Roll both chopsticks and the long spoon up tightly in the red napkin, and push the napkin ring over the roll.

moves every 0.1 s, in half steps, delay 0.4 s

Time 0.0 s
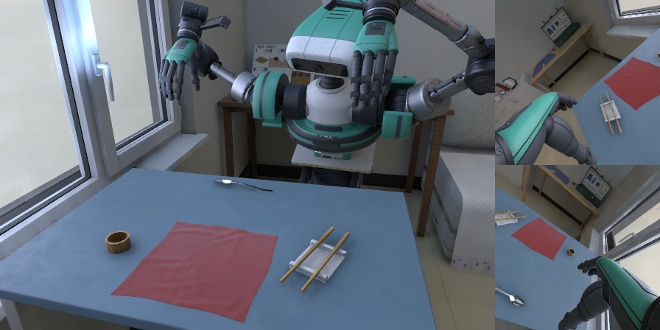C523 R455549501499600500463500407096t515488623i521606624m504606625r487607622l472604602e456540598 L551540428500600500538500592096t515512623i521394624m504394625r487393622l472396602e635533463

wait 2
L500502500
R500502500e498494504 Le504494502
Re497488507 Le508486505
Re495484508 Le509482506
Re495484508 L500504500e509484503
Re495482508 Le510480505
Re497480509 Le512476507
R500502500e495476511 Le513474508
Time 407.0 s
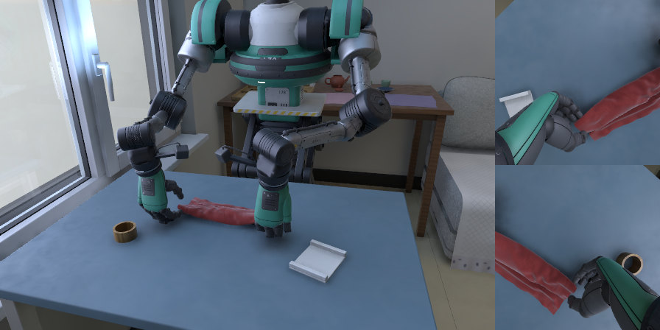C523 R449609453530561573482579441030t515526624i521568625m504574627r488569622l472570609e436565516 L508607434515561578519421558027t515474625i521432625m504432625r488432622l472430609e568558467

R446484482457508495500t500497500i500502500m500501500r500502500l501502500 L450490538455502511500t500502500i500499500m500499500r500499500l500499500
R445490480456508495500t500493500i500506500m500506500r500506500l500506500 L446492539455502511500t500506500i500494500m500494500r500494500l500494500
R447490479456510495500t500497500i500502500m500502500r500502500l500502500 L448494539452502509500t501502500i500498500m500498500r500499500l500498500
R448490481455510493500t500492500i500508500m500508500r500508500l500508500 L448496539452502509500t501507500i500493500m500493500r500493500l500495500
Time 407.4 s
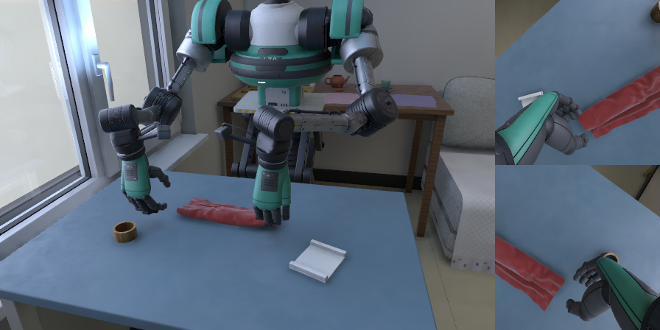C523 R441601449533571561481569430042t515519624i521575625m504576625r488576622l472578609e430565521 L504600435513576563522435573038t515480625i521426625m504427626r488426622l472424609e574561470

R446492482456508495500t500498500i500502500m500502500r500502500l500502500 L448496539453504511500t500502500i500499500m500498500r500498500l500499500e497512510
R446492482456508495500t500493500i500507500m500507500r500507500l501503500 L448494539453504511500t500507500i500494500m500494500r500493500l500494500e491510510
R448492481456510495500t500498500i500502500m500502500r500502500l500501500 L455496534460502508500t500510500i500490500m500490500r500490500l501493499e486510509
R446492482456510495500t500492500i500508500m500507500r500508500l500505499 L474498521479500506500t500515500i500485500m500485500r500485500l501489498
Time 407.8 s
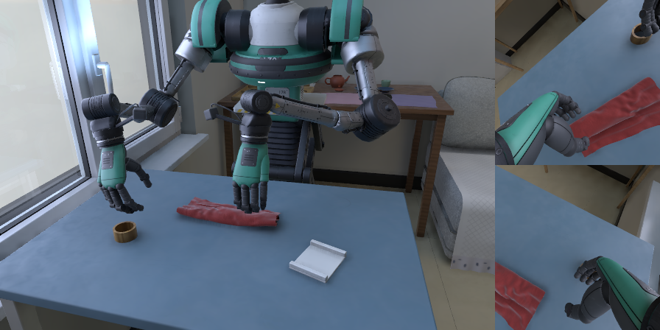C523 R429599444539586532478543413053t515513624i521581625m504581625r488581622l472584609e426569532 L492599443507594532527467590048t515485625i521422626m504422626r487421622l472419609e575566474

R454496485462508495500t500489500i500511500m500511500r500511500l500510496 L492500507493500503500t500516500i500484500m500484500r500486500l500488496
R475498490478504498500t500486500i499511500m500514500r500513499 Lr500489500
Ri500509500r500510499l500508496 Lt500506499l499493497
Ri500505500l499506497 L502500499502500499500
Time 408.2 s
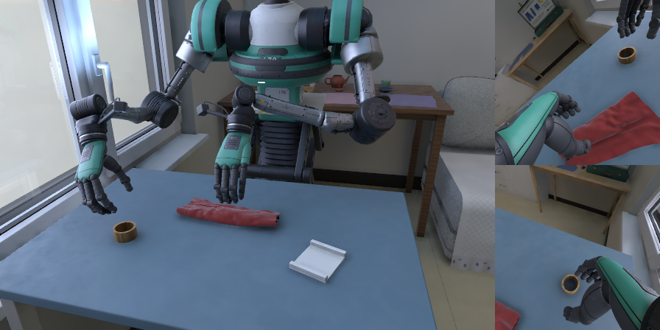C523 R418598438544590500473513405065t515507624i521587626m504587625r488587622l473589609e426572541 L481599449501600502530498595066t515493625i521413626m504413626r487412622l473412609e573568475

Rr500502500
hold
hold
Rt500499500i500501500r500496501
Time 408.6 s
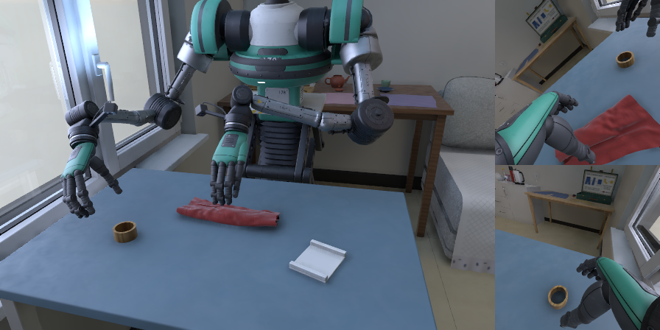C523 R413597436545588486471500404092t515493624i521600626m504600625r488601621l473597606e427574543 L481599449500600500530500595092t515507624i522399626m504400626r487399622l472400605e573568476

R500498500t500498499i501502499m501502500r500478498l501490503
Rt500497499i502504499m502504500r501446478l504460500
Rt500496499m502505500r502444452l507442477
Rr503464448l505453453
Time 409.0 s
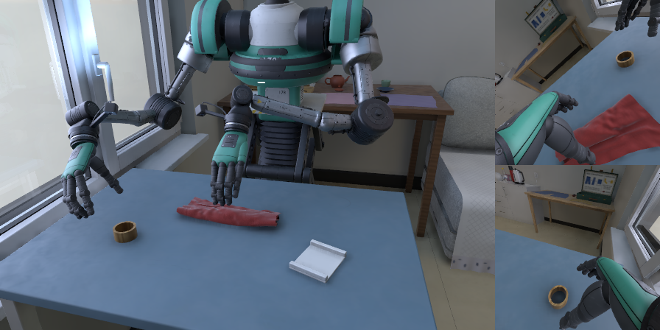C523 R413597436545588486471500404094t515492624i521602626m504601625r488601622l472599605e427574543 L481599449500600501530499595093t515508624i522399626m504399626r487398622l472399604e573568475

Ri501503499m501502500l503480457
Rl500498477
Rr500500498l500501492
Rr500500499l500501497
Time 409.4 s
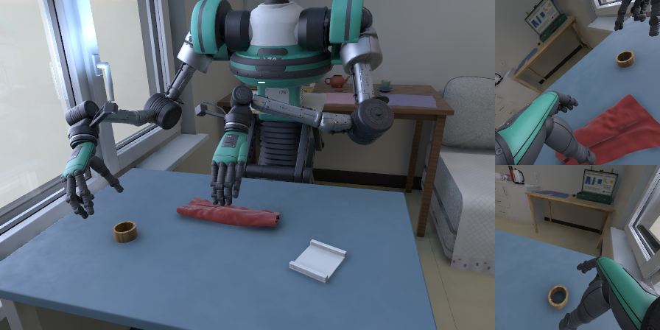C523 R413597436545588486471500404096t515488623i523604625m506606625r490541579l479540586e427574543 L481599449500600501530499595093t515508624i522399626m504399626r487398622l472399604e573568475

Rl500501497 Li500499500m500499500r500503500
Lt500502500i501497500m501497500r500526497l501512505
Lt500504499i502496499m502496500r501553478l505542501
Lt500504499i502497499m502495500r502556453l508561478
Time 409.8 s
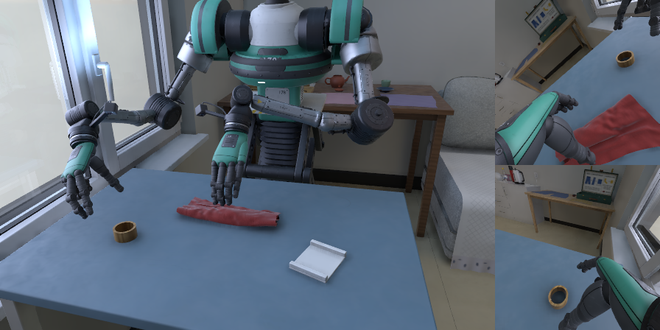C523 R413597436545588486471500404096t515487623i524606624m506606625r490540567l479538561e427574543 L481599449500600501530499595093t515508624i522399626m504399626r487398622l472399604e573568475

Li501497499r502534449l506548454
Lr502510465l502521457
Ll500501475
Ll500499494
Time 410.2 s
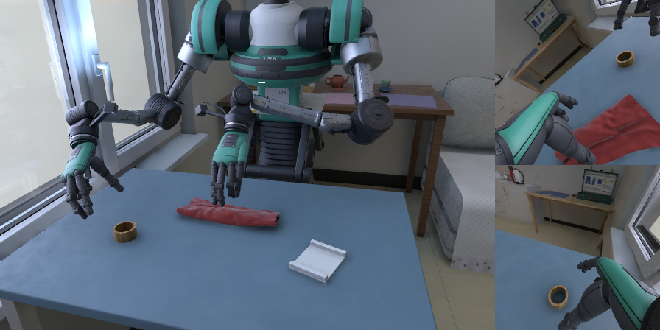C523 R413597436545588486471500404096t515487623i524606624m506606625r490540566l478539560e427574543 L481599449500600501530499595096t515511623i523396625m506395626r488450601l476441606e573568475

Ll501500498
Rr500499502 Ll501500498
Ri499500500m499500500r500497515l502497507
Ri498500500m498500500r498515544l500503531
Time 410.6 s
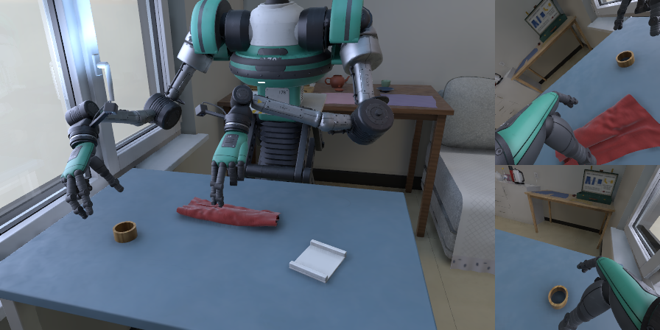C523 R413597436545588486471500404096t515487623i524606624m506606625r490540566l478539560e427574543 L481599449500600501530499595096t515512623i523395624m506394626r490460566l479462562e573568475

Rr497551553l496531547
Ri498500500r497566538l492559537
Rr500547514l493558515
Rr500522499l496538496
Rr500510498l499516494
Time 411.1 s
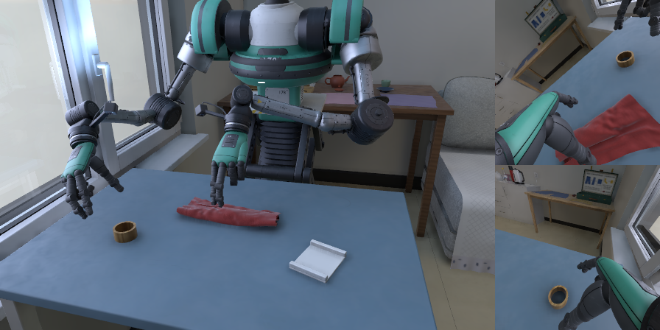C523 R413597436545588486471500404096t515487623i522606624m505606625r488552609l479541591e427574543 L481599449500600501530499595096t515512623i523395624m506394626r490460566l479461560e573568475

Rl500507496
Lr500500502
Li499499500r500503515l501502508
Li498499500m499500500r497485543l500496530
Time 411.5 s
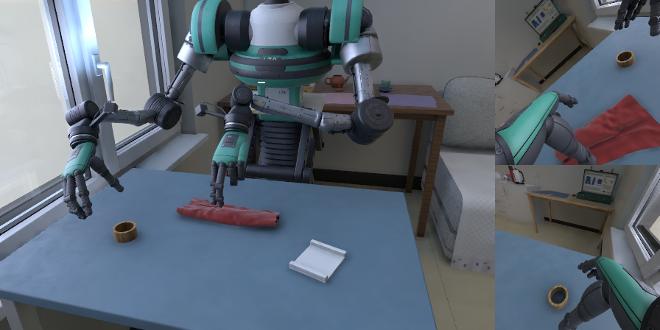C523 R413597436545588486471500404096t515488623i521606624m504606625r488602622l472601604e427574543 L481599449500600501530499595096t515512623i523395624m506394626r490460566l479461560e573568475

Lm498500500r496449553l496469547
Lr496439539l490441537
Lr499452514l492440514
Lr501475500l498462495
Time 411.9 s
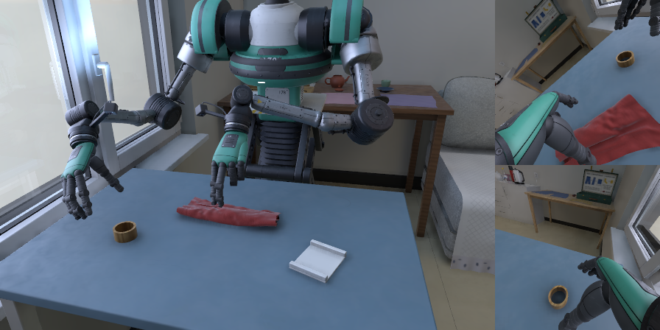C523 R413597436545588486471500404096t515488623i521606624m504606625r487607621l473601604e427574543 L481599449500600501530499595096t515512623i523394624m506394626r490462584l481464570e573568475

Lr501488498l501488495
R507500506501500502500t500504501i500496501m500496500r500496500l499500500 L504500500t500497501i500503501m500504500r501497499
R529504521503500507500i500498500m500499500 L516504503i500502501m500501500
R549508535504500511500i500498501l500498501 L526506505t501500500i499500500
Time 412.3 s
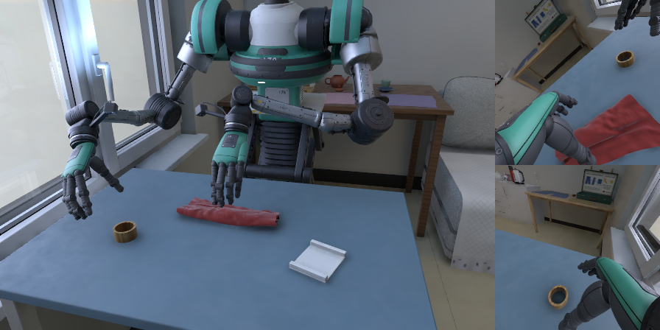C523 R413597436545588486471500404096t515488623i521606624m504606625r487607621l473601604e427574543 L481599449500600501530499595096t515512623i521396625m504394626r487400623l471402606e573568475

R559508542505500513500t500505500i500495500m500495500r500495500 L530506506501500502500t500496501i500503500m500504500r500504500l500503501
R559508542505500513500t500507501i500492501m500490500r500494500l500497502 L532506505t500494501i500507500m500508500r500508500l500504502
R558508540505500513500i500494500m500489500r500494500 L530506506t500493501i500505500m500511500r500509500l500502501
R557508538505500513500t500506500i500495500m500494500r500494500l500496502 L530506506t500492500i500506500m500511500l500504502
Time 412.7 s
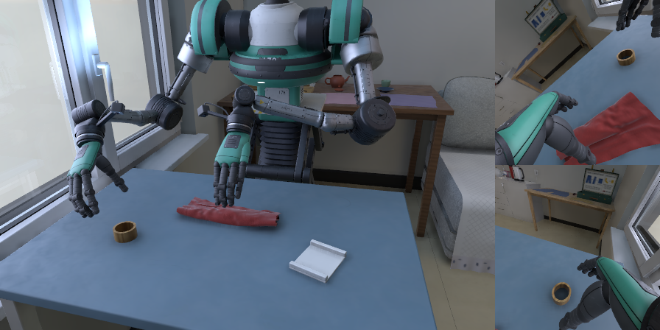C523 R418598440540591488470500405096t515491624i521603625m504605625r487603621l472599605e429576548 L484600450500600501530499595096t515510624i521398625m504395626r488397622l472399604e576568476

R557510538505498513500i500496500m499495500r500494500l500498501 L530506506501500502500t500490500i500504500m500509500r500504500l500507503
R558510540505498513500t500507500i500492500m499495500r500494500l500495502 L530508506t500490500i500508500r500507500l500508503
R558508540508500514500i500495500m500495500r500494500 L530508506t500491500i500510500m500505500r500509500l500509502
R558508540508500514500t500508500i500493500m500492500r500492500l500493501 L530506506t500495500i500511500m500508500r500507500l500505501
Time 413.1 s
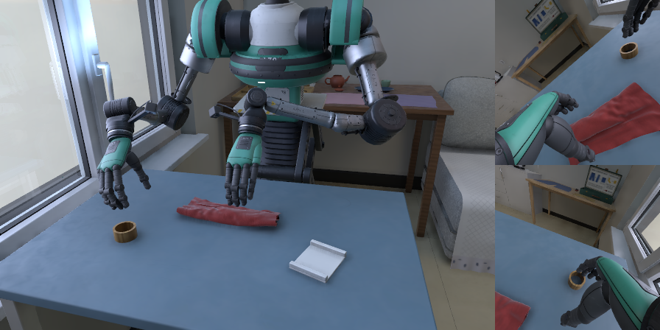C523 R430600449530595491470500405081t515498625i521595625m505594625r487596621l472595607e432579558 L491601451499600501530499595082t515502625i521404626m504406626r488406622l472403606e583569478

R558510540505500513500t500510500i500495500m500495500r500494500 L530506506501500502500t500492500i500509500m500505500r500504500l500506500
R556510541505498513500t500510500i500492500m500492500r500492500l500493500 L530506506t500495500m500507500r500507500l500505500
R556508541507498512500t500509500m500495500l500495500 L530506506t500491500i500505500m500506500r500510500l500505500e534490504
R555510537507500512500t500505500i500493500m500492500r500492500l500492500 L529508504t500490500i500508500m500509500r500507500l500507500
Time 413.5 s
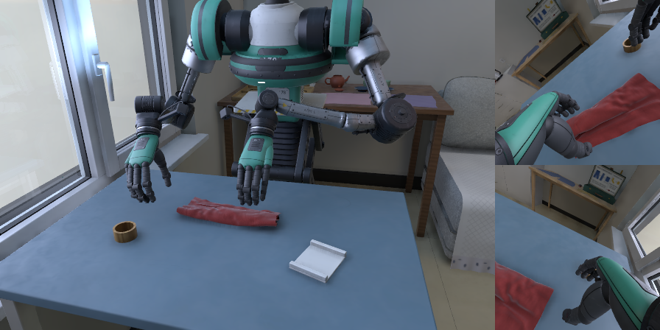C523 R442602458520598495470501405068t515505625i521588625m504588625r487588621l472589609e436581565 L497602452498600501530499595062t515492625i521415626m504414626r488414622l472413609e591568480

R549510533506500515500t500508500i500493500m500490500r500495500l500495500 L525510503t500490500i500505500r500505500l500505500
R542512527505500513500t500502500i500497500m500499500r500495500l500495500 L520512503501500502500t500496500i500506500m500506500r500506500l500505500
R529518519t500499500m500499500r500498500l500499500 L516516503t500496500i500506500m500506500l500505500
R516524513t500502500i500495500m500496500r500496500l500495500 L510522503t500497499i500503499m500502499r500507500l500507500
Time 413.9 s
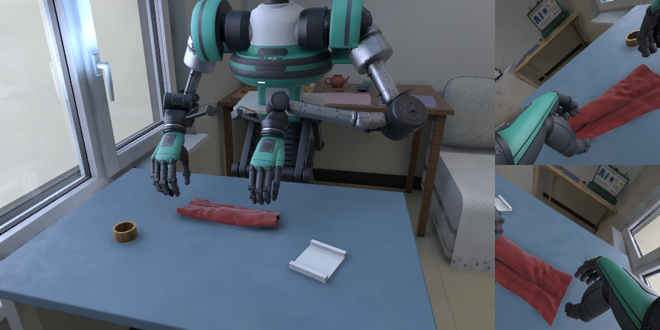C523 R454604467510600499470502405049t515516625i521580625m504580625r487580621l473581609e440582571 L504604454497600502530499595045t515483625i521423626m504423626r488423622l472420609e598567481

R507526506t500504500m500495500r500495500l500495500 L504526500t500499500i500502500m500502500r500501500l500502500
R501528502m500495500l500495500 L502526499t500496500i500504500m500504500r500504500l501504500
R500528500t500505500i500495500m500495500r500496500l500496500 L500526500t500497499i500503500m500502500l501503500
R500524500t500502500i500499500m500499500r500497500 L501524502t500499500i500501500r500501500l500501500
